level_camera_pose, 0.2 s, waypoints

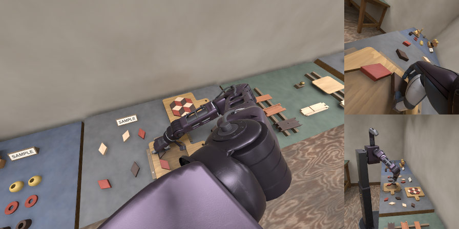R -56 661 186, 2 100 -6, -95 0 -32, 22, tips 13 15 91, 14 61 92, 5 38 53, -9 36 47, -18 35 43. Base. Head -40 57. Camera 703, 0 84 54, 100 0 0
R486665296502600494405500468022t500500500i500500500m500500500r500500500l500500500 B500500500 E500500

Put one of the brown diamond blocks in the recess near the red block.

R485669296502600493405500468006t501507498i502491497
